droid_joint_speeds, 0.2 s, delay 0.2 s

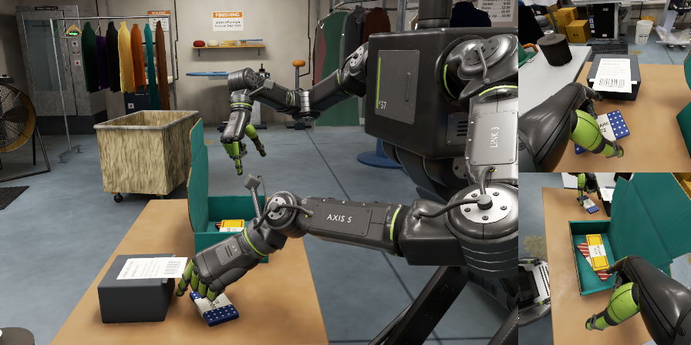R joints 27 61 -20 119 84 -89 6, 363 -259 170, -36 3 -93, 74 62 -26, 62, tips 15 -6 124, 15 100 125, 6 44 74, -10 40 66, -22 39 60. L joints 44 45 -70 103 22 -46 95, 524 121 43, 13 -51 -85, -97 -24 0, 62, tips 15 5 124, 15 -100 125, 6 -43 74, -10 -40 66, -21 -39 60. Torso joints 435. Base. Camera 575 826 458, -20 -94 -28, -98 22 -2

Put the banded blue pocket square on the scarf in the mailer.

[0.00, 0.00, 0.00, 0.00, 0.00, 0.00, 0.00, 0.35, 0.000, 0.000, 0.000, 0.000, 0.000, 0.000, 0.000, 0.000, 0.000, 0.000, 0.000, 0.000, 0.000, 0.000, 0.000, -0.01, 0.13, 0.01, 0.02, 0.09, 0.11, -0.07, 0.36, 0.000, 0.000, 0.000, 0.000, 0.000, 0.000, 0.000, 0.000, 0.000, 0.000, 0.000, 0.000, 0.000, 0.000, 0.000, 0.000, 0.000, 0.000, 0.00]
